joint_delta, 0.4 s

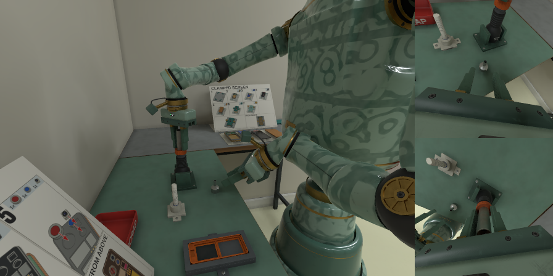R joints 70 19 -81 84 101 -108 -133, 474 -67 138, -1 0 -100, 78 -62 0, 29. L joints 29 32 -90 118 -1 -79 -84, 325 21 59, 69 -35 -64, -46 -89 0, 39. Torso joints 408. Base. Camera 400 539 374, -2 -94 -33, -100 3 -2

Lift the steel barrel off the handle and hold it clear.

R500499500498500500498486 B500500500
